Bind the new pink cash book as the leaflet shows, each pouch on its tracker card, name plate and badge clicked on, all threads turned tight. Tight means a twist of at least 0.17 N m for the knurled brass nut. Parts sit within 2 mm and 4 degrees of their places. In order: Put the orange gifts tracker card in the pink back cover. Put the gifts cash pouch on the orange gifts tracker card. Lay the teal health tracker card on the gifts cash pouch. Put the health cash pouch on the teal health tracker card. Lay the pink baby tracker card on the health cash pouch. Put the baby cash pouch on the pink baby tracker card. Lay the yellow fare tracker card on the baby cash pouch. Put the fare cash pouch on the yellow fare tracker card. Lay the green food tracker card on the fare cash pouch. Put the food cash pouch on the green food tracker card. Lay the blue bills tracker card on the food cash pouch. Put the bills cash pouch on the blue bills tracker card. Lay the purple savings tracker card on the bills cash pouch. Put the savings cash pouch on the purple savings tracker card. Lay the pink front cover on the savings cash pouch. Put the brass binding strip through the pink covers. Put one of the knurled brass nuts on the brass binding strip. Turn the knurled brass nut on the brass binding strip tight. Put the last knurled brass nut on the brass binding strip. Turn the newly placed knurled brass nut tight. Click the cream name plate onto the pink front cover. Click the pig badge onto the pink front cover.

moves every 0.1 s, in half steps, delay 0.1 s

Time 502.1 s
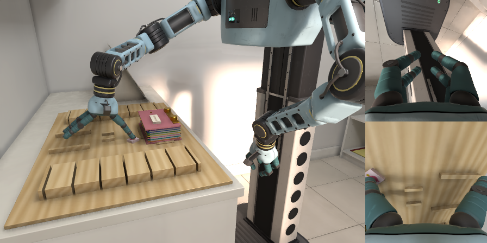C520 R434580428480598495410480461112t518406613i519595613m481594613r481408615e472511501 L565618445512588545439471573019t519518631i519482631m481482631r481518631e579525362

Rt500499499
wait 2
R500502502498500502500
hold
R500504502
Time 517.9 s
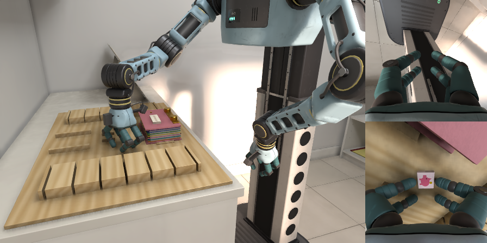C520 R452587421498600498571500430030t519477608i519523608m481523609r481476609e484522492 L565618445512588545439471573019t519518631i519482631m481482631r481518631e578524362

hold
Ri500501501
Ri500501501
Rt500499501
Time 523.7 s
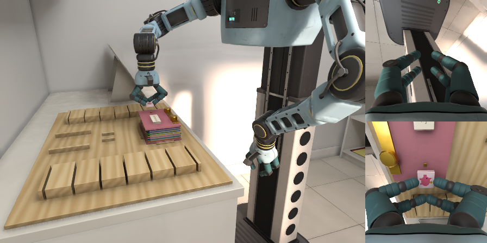C520 R466569474499600504403500475022t519481608i519519608m481506608r481493608e471500547 L565618445512588545439471573019t519518631i519482631m481482631r481518631e578525362

R505502493498500500500
R508508485496500501500
R511514478
R511520478496498501500
R507520483496498501500
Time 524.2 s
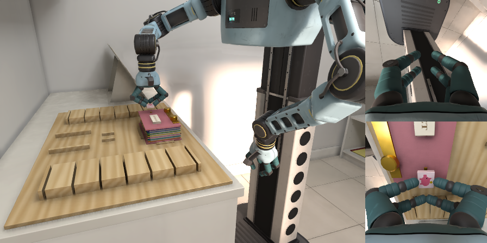C520 R467570472499600503403500475022t519481608i519519608m481506608r481493608e471501546 L565618445512588545439471573019t519518631i519482631m481482631r481518631e578525362

hold
hold
hold
hold
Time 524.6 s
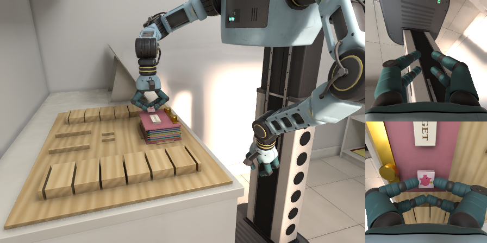C520 R467573470499600501404499474022t519481608i519519608m481506608r481493608e471502544 L565618445512588545439471573019t519518631i519482631m481482631r481518631e578525362

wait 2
R502500502
R502502502t500502500i500496497
hold
R502504502
R502506500
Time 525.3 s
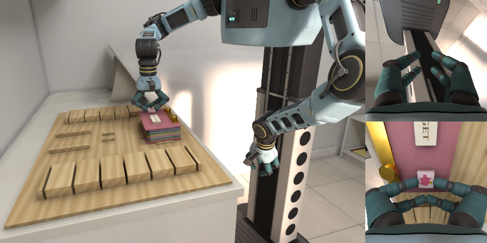C520 R468573470499600501404499474021t519481609i519519608m481506608r481493608e471502544 L565618445512588545439471573019t519518631i519482631m481482631r481518631e578525362

R502508500
R502508500
R500510502
R502498500
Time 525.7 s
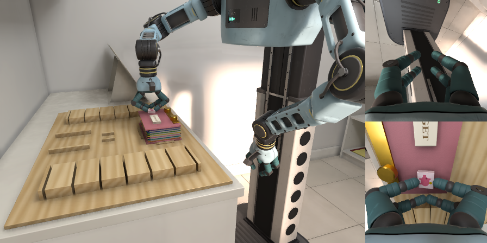C520 R468574470499600501404499474020t519482608i519519607m481506608r481493608e471503544 L565618445512588545439471573019t519518631i519482631m481482631r481518631e578525362

hold
hold
hold
R502500502
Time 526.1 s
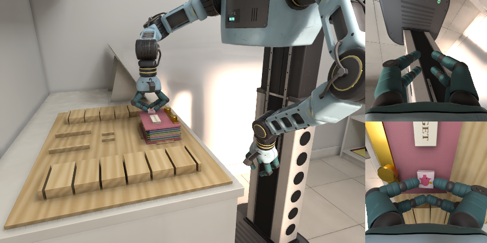C520 R468574470499600501404499474020t519482608i519518607m481506608r481493608e471503544 L565618445512588545439471573019t519518631i519482631m481482631r481518631e578525362

hold
Ri500498500
Rt500501500i500499500m500499500r500501500
Rt500499500i500501500m500501500r500499500
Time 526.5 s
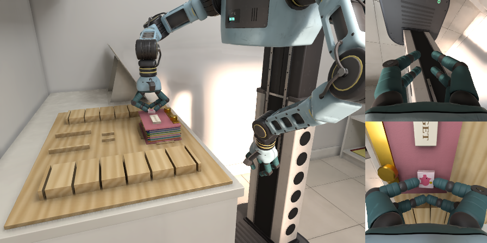C520 R468574470499600501404499474021t519482608i519519608m481506608r481493608e471503544 L565618445512588545439471573019t519518631i519482631m481482631r481518631e578525362

Rt500496500i500503499m500503500r500497500
Rt500494500i500504500m500506500r500494500
Rt500491503i500507504m500516501r500484501
Rt500495501i500505503m500515501r500485501
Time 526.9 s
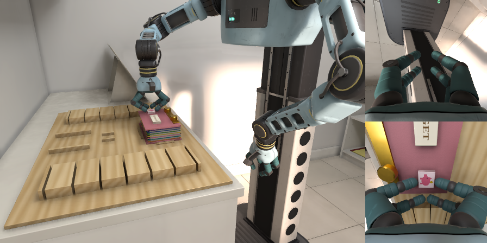C520 R468574470499600501404499474030t519476609i519523608m481512609r481487608e471503544 L565618445512588545439471573019t519518631i519482631m481482631r481518631e578525362

Rt500499501i500502501m500512501
Rr500494500
Ri500499499
R500496500
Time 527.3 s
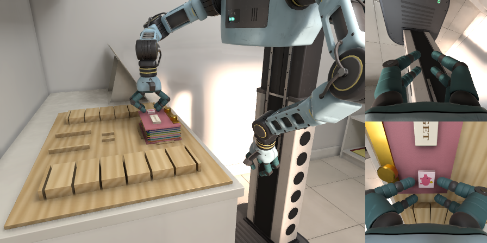C520 R468574470499600501404499474034t519475610i519525610m481524609r481476609e471503544 L565618445512588545439471573019t519518631i519482631m481482631r481518631e578525362

R500488500
R498480500
R487480496504500501500
R474484492508500501500
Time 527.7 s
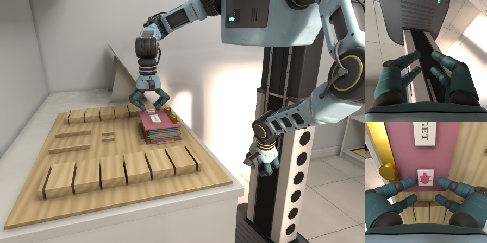C520 R467572470499600501404499474033t519475610i519525609m481524610r481475609e471502544 L565618445512588545439471573019t519518631i519482631m481482631r481518631e578525362

R470494491511500502500
R474502492509502503500
R485510496506500501500
R494512499
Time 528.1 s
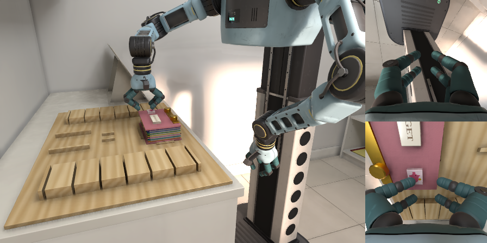C520 R462571469498600507403500474033t519475610i519525609m481524610r481475609e469502540 L565618445512588545439471573019t519518631i519482631m481482631r481518631e578525362

R500514500
R502518500
R500520500
R498522500
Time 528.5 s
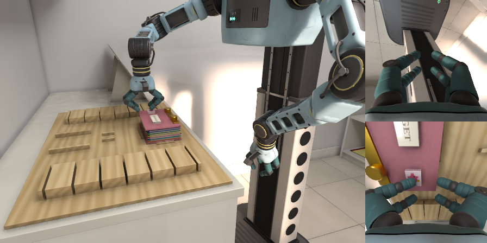C520 R462572469499600506404501473032t519477608i519525609m481524610r481475609e469503540 L565618445512588545439471573019t519518631i519482631m481482631r481518631e578524362

R498522500
Rt500498503
hold
R498520500503502504500t500497504
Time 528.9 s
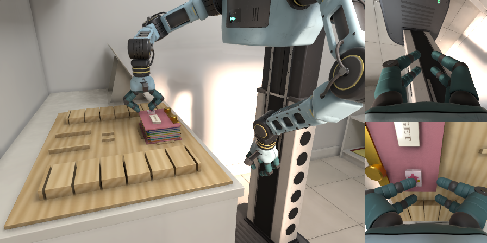C520 R462573469500600505404501473032t518477607i519525609m481524610r481475609e469503540 L565618445512588545439471573019t519518631i519482631m481482631r481518631e578525362

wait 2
R498508500t500492508i500503503m500504503r500497503
R498496500t500491509
R498472500t500490509
R502450502t500491507
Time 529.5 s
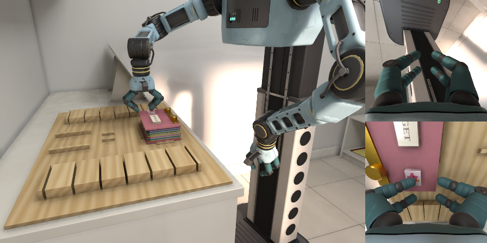C520 R462572468499600505404501474037t519474612i519527612m481527612r481473612e469502540 L565618445512588545439471573019t519518631i519482631m481482631r481518631e578525362

R506420509t500493504
R510398521t500502498
R518404550t500505496
R526420581t500505496
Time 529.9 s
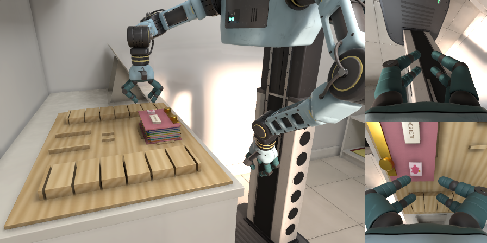C520 R462559470498600506403500474043t518468616i519528612m481528612r481472612e469497544 L565618445512588545439471573019t519518631i519482631m481482631r481518631e579525362

R532438604
R534452616
R533462612
R531468600
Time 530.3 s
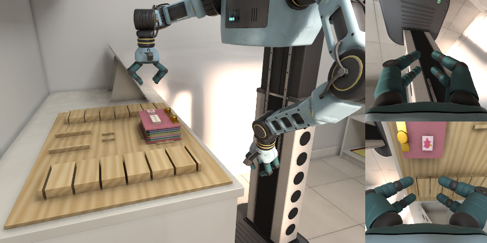C520 R466549484497600506403499474040t519472613i519528612m481528612r481472612e475491557 L565618445512588545439471573019t519518631i519482631m481482631r481518631e578525362

R525476577
R519484552
R511490529
R506496513
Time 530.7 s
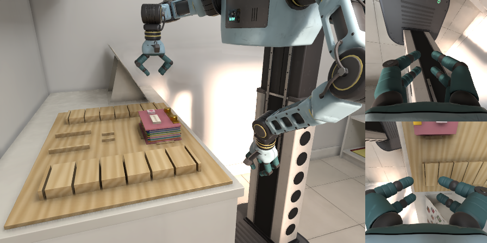C520 R470545498498600506403499474040t519472613i519528612m481528612r481472612e485484570 L565618445512588545439471573019t519518631i519482631m481482631r481518631e578525362

hold
hold
hold
hold
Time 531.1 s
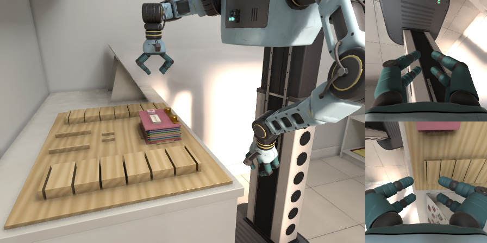C520 R471544500498600507403500474040t519472613i519528612m481528612r481472612e486483571 L565618445512588545439471573019t519518631i519482631m481482631r481518631e578525362

hold
hold
hold
hold
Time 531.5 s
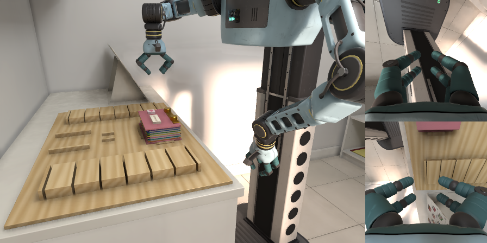C520 R471544500498600507403500474040t519472613i519528612m481528612r481472612e486483571 L565618445512588545439471573019t519518631i519482631m481482631r481518631e578525362

hold
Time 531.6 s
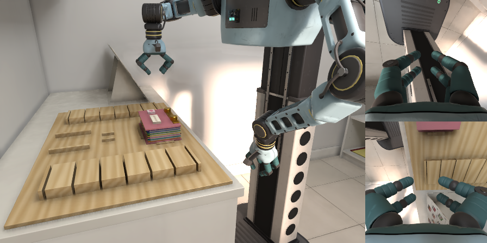C520 R471545500498600507403500474040t519472613i519528612m481528612r481472612e486483571 L565618445512588545439471573019t519518631i519482631m481482631r481518631e578525362

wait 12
R502498500
done
